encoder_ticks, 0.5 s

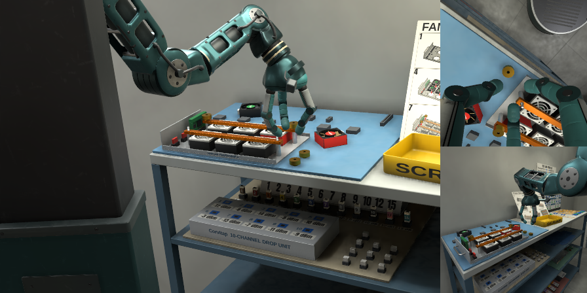R joints 38 24 82 -37 -92 -114, 399 -332 979, 0 1 -100, 35 94 1, 35, tips 0 -26 153, 22 13 152, -22 13 152. Torso joints 834. Base. Camera -938 -363 1444, 93 13 -35, 10 -99 -11
2480,2325,2978,1624,1005,755,35,0,-26,153,22,13,152,-22,13,152,834,0,0,2048

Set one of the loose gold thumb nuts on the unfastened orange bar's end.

2493,2334,2842,1613,1103,841,36,0,-27,153,23,13,152,-23,13,152,834,0,0,2048
